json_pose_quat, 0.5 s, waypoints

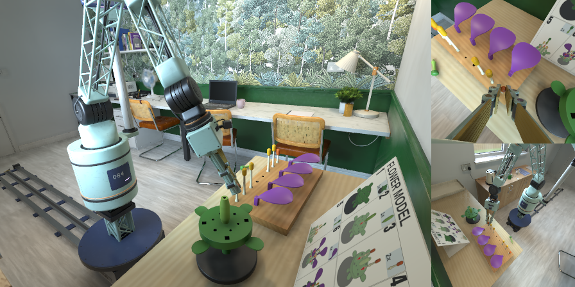R 817 5 85, 36 21 -91, 51 -86 0, 14. Camera 1133 -546 493, -53 76 -37, 83 56 -4
{"arm": {"position": [0.817, 0.005, 0.085], "rotation": [0.057, -0.942, -0.258, -0.206], "gripper": 0.014}}

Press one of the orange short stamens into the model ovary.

{"arm": {"position": [0.819, -0.002, 0.119], "rotation": [0.059, -0.939, -0.267, -0.206], "gripper": 0.000}}
